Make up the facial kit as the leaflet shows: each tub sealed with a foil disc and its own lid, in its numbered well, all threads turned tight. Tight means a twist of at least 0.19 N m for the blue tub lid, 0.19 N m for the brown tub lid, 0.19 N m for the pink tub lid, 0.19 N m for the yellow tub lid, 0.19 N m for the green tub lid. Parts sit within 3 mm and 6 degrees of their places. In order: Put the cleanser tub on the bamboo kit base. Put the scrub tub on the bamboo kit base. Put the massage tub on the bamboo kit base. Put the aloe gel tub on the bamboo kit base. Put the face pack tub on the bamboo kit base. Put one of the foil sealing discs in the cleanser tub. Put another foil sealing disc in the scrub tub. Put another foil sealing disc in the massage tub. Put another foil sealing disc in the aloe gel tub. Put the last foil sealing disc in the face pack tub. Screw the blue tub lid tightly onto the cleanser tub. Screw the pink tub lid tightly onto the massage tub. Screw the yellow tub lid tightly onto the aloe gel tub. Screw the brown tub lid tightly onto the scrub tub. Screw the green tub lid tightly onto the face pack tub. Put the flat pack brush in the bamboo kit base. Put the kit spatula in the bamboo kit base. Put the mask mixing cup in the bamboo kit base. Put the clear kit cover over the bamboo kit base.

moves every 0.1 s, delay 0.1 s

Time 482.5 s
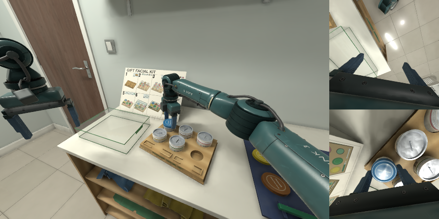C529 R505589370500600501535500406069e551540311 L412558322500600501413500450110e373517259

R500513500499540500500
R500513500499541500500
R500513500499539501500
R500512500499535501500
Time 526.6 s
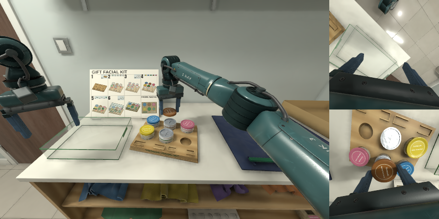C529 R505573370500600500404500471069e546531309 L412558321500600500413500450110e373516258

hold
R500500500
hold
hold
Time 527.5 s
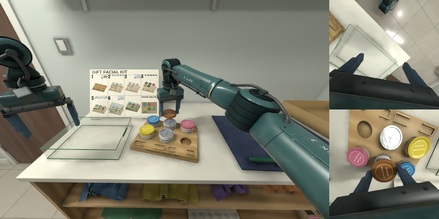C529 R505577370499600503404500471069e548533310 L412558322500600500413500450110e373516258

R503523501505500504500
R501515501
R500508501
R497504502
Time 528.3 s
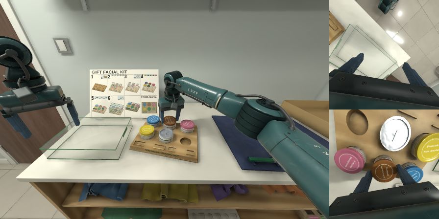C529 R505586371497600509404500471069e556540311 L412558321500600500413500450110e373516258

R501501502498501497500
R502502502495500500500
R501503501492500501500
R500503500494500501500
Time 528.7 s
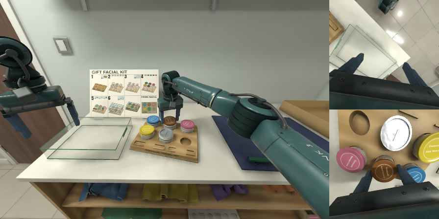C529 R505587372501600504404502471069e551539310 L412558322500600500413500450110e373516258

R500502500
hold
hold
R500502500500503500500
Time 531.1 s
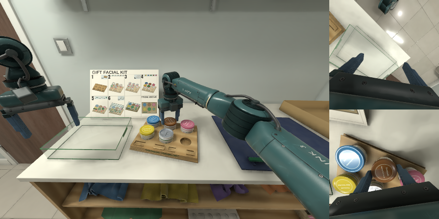C529 R505588372500600501596500529069e548540311 L412557322500600501413500450110e373516259

R500513500499549501500
R500512500499549501500
R500512500499549501500
R500512500499549501500
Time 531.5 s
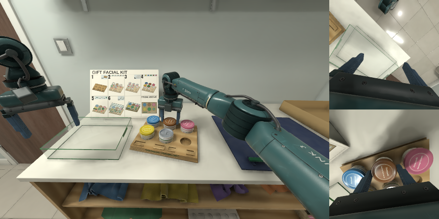C529 R506588372500600501592500461069e548540311 L412557322500600501413500450110e373516259

R500512500499549501500
R500512500499549501500
R500512500499549501500
R500512500500549501500
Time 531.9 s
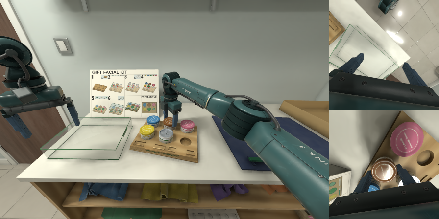C529 R506588372500600500546500411069e548540311 L412557322500600501413500450110e373516259

R500513500500550501500
R500513500499550501500
R500512500499549501500
R500512500499548500510
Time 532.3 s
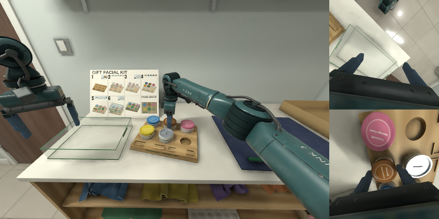C529 R506588372500600501477501403069e549541311 L412557322500600501413500450110e373516259

R500512500499533500509
R499508500499515500500
R500498499
R500495500500499500500
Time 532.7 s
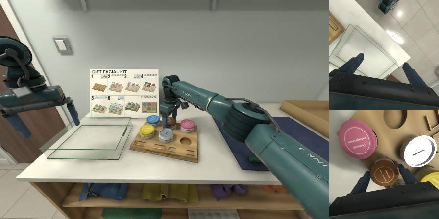C529 R505591371500600500442500418078e549542310 L412557321500600500413500450110e373516258

R500493501500484500500
R499493500500466500500
R500495500500455500500
R501498500500453500500
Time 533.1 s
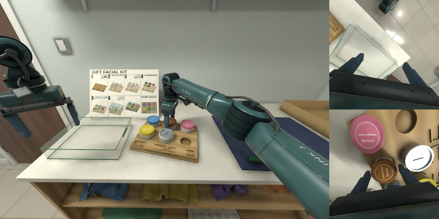C529 R505589371500600500470500404078e548541310 L412557322500600500413500450110e373516258

R501499500500452500500
R500500500500452500500
R499500500500454500480
R499500500500469500500
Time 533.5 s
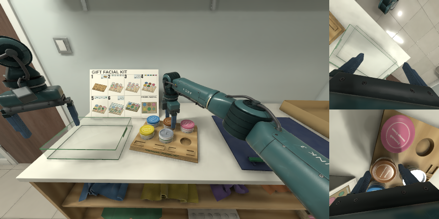C529 R506588371500600500538500407078e548540310 L412557321500600500413500450110e373516258

R500500500
R501500500500498500500
R500502500
R500505500
R500508500
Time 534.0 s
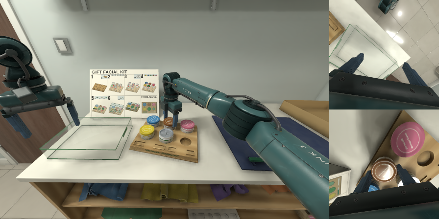C529 R506588371500600500555500416069e548540310 L412558321500600500413500450110e373516258

R500510501
R500511501
R500512501
R500512501500502500500
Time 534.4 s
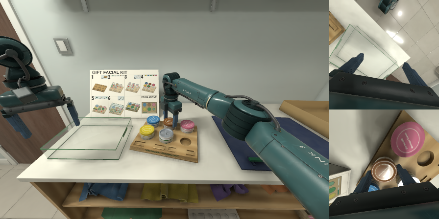C529 R506588372500600500555500416068e548540311 L412558322500600501413500450110e373516259

R500513501500512500500
R500513500500523500500
R500513500500530500500
R500513500499533500500
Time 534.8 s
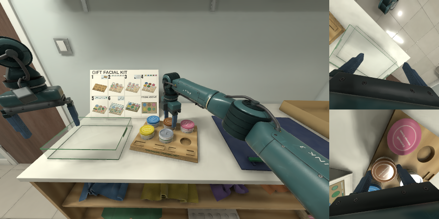C529 R506588372500600500541501409069e548540311 L412558322500600501413500450110e373516259

R500513500499537500500
R500512500499541500500
R500513500499541500500
R500513500499537500500
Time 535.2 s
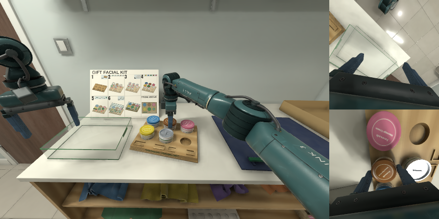C529 R506588372500600501491501400069e548540311 L412558322500600501413500450110e373516259

R500513500499532500500
R500512500499528500500
R500512500499518500500
hold
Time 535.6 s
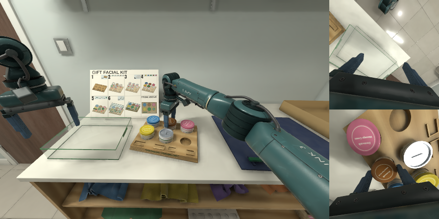C529 R506589372500600500449501414069e548541311 L412557322500600501413500450110e373516259

R500512500499503500500
hold
hold
R500508500
R500503500499502500510
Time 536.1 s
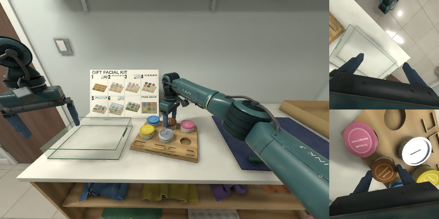C529 R505589372500600501444501417068e548540311 L412557322500600501413500450110e373516259

R500502500500502500509
hold
hold
R500499500
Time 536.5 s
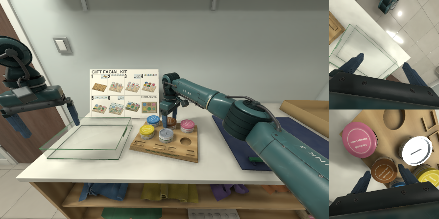C529 R506589371500600500442501418077e549541310 L412557321500600500413500450110e373516258

R501490500
R504480499500499500504
R518477494500497500500
R535482489500493500500
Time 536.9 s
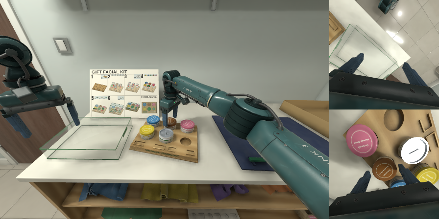C529 R506585371500600500443500418082e549538310 L412557321500600500413500450110e373516258

R552490485499487500500
R560496482499482500500
R565500480499479500500
R566501479500477500500
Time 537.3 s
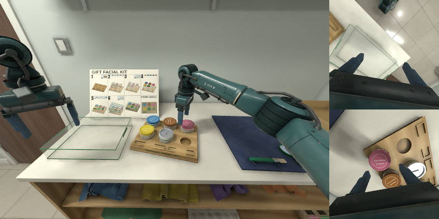C529 R525580365500600500457500410081e572538309 L412558321500600500413500450110e373516258

R565501480500477500500
R565501480499477499500
R564501480499477499500
R564501479499477499500
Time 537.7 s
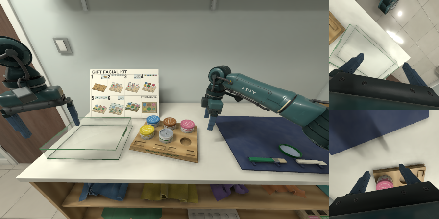C529 R552580357500600500489500401081e596540299 L412558321500600500413500450110e373516258

R564500480499477500500
R564500480499477500500
R564501480500477499500
R565501480500477499500
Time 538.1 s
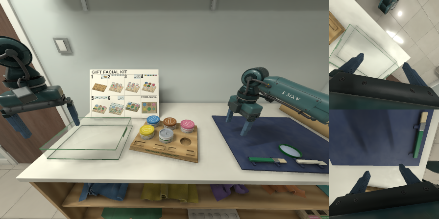C529 R579580349500600500522500402081e613542285 L412558321500600500413500450110e373516258

R565500480500477500500
R564500480499478500500e520497466
R562501480499479499500
R559503482500480499500
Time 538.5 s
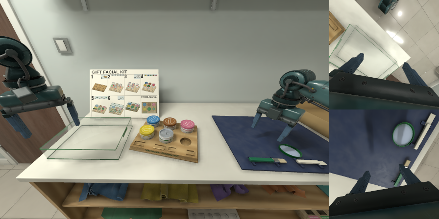C529 R605580340500600500552500415081e624542270 L412558321500600500413500450110e373516258

R549511485500485500500
R536518489500491500500
R521520494500495499500
R509518498
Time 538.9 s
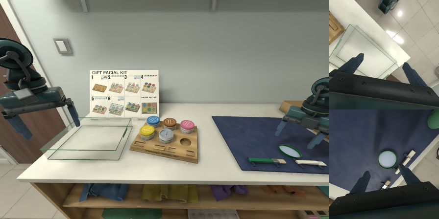C529 R626585334500600499569500428081e628543260 L412558321500600500413500450110e373516258

R502511500
hold
hold
R499508500
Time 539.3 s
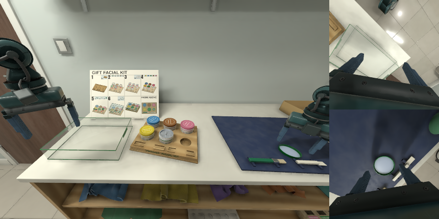C529 R629590333501600500571499429081e629544259 L412558321500600500413500450110e373516258

R499515500500500501500
R500517500
R501514500
R500512500
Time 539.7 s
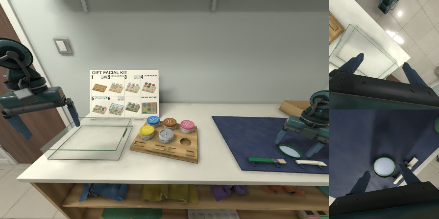C529 R628594333500600500571500429081e629545259 L412558321500600500413500450110e373516258

R500509500
R500506500
hold
R500500500
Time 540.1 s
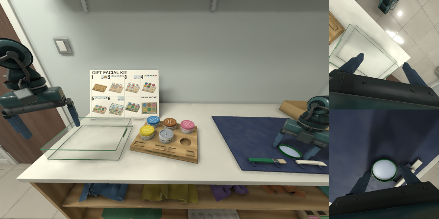C529 R628598333500600500571500429081e629546258 L412558321500600500413500450110e373516258

R500499501501500500477
hold
R500500500500500500500
hold
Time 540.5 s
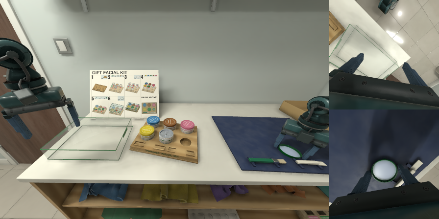C529 R629598333500600500571500429071e629546258 L412558321500600500413500450110e373516258

hold
hold
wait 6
R501489500 L511497504499498497471
R499475499 L524492509496496493500
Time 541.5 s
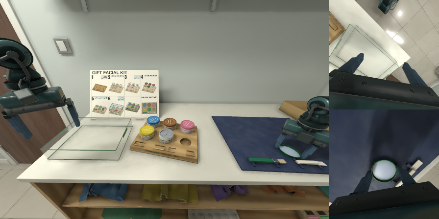C529 R629598333500600500571500429068e629546258 L412558322500600500413501450110e373516258

R492462499501500502500 L539488513491491484500
R480457497503499506500 L549485515486487476500
R462462495506497512500 L554483517481484472500e521493531
R446470493508496517500 L556481518479484472500e522497532
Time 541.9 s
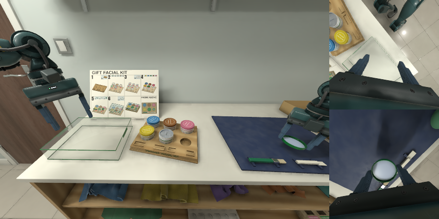C529 R623582332494600504571507430068e629544258 L429553327527596487423513437081e378513267

R437479491510496521500 L556479518477484472500e521503532
R432483491512495523500 L555478518476485472500e521508532
R431484491513495524500 L554478518474487473500
R431484491513495524500 L552478518474489475500
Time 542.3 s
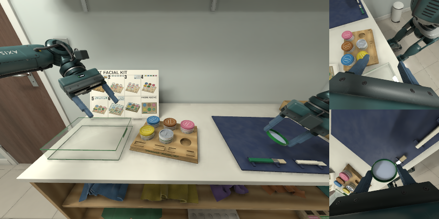C529 R597573329466592517569537438068e631543251 L452544335565569469445515418081e388513281

R432483491513496524500 L545480516477492479500
R431482491513496524500 L538482514481494483500
R432481492514496524500 L528488511488496489500
R433481493515496523500 L518493508494498495500
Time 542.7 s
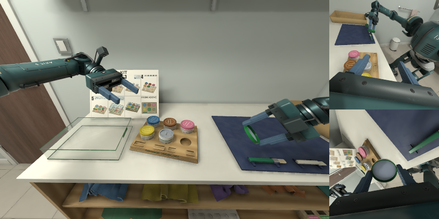C529 R568566325437572530555568451068e633543243 L470536341584537460456501410081e396519292

R433481494515497523500 L509496503e507497504
R433480496515497523500 L503499501
R433479498515498523500e498505520
R433479500515498523500e495507531
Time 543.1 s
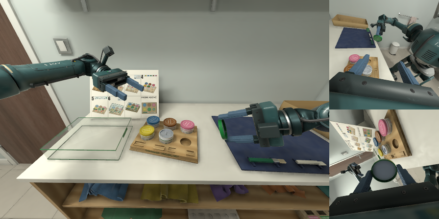C529 R541558323417541539531590470068e633544243 L473535343585534460457500410081e400519295

R435479504516499523500e490510542
R436479507516499522500
R437478512516500522500
R439478516515500522500
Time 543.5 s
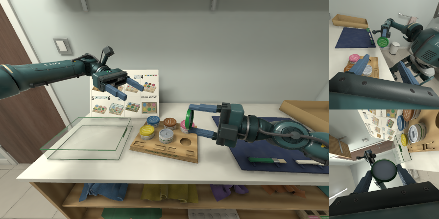C529 R514549325410504542501600492068e629548259 L473535343585534460457500410081e400519295

R443480520514501521500
R448482523512501519500e451529556
R457485522509501513500e456520543
R464489519506501508500
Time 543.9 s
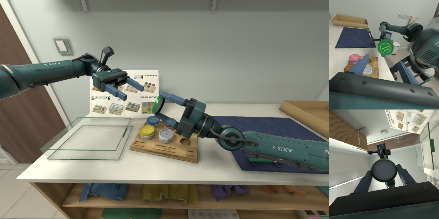C529 R491541333413472540474596511068e612556285 L473535343585534460457500410081e400519295

R475494514503501504500
R483496509
R491498505
hold
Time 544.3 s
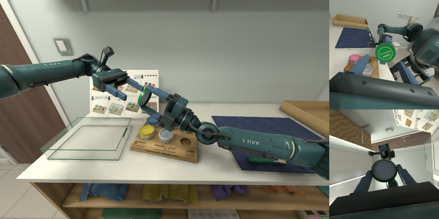C529 R481538338415466540469594515068e600559295 L473535343585534460457500410081e400519295

hold
hold
L507500495
L515501491
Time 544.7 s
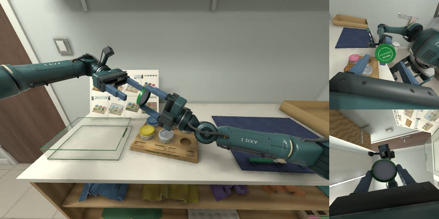C529 R481538339415466540469594515068e599559295 L473535343585534460457500410081e400519295

L517502490
L515503491
L512503493
L510503495
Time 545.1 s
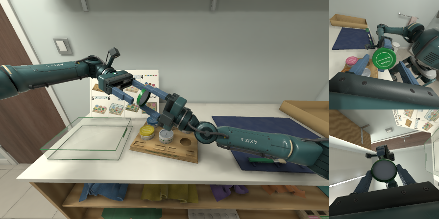C529 R481538339415466540469594515068e599559295 L480536338585534460457500410081e399519294

hold
L502501499
hold
L500500500500500500477
hold
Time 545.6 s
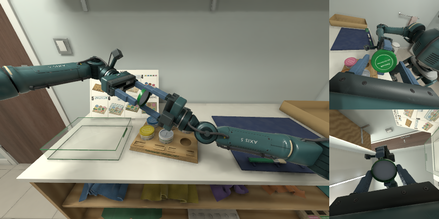C529 R481538339415466540469594515068e599559295 L482537338585534460457500410081e399519294

hold
hold
hold
hold
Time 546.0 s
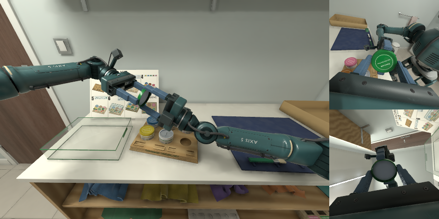C529 R481538339415466540469594515068e599559295 L482537338585534460457500410068e399519294

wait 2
R500500500500500501513
hold
R500500500500500500500
hold
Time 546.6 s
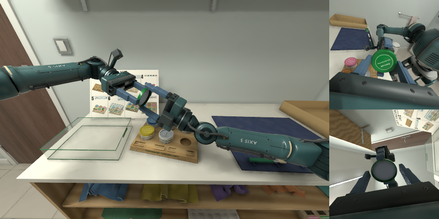C529 R481538339415465540469594515081e599560295 L482537338585534460457500410068e399519294

R506502498 L496498502
R516507493 L488495506
R530513489502501494460e529497477 L487498509500500502500
R544518488506504484460 L495507511501499506500
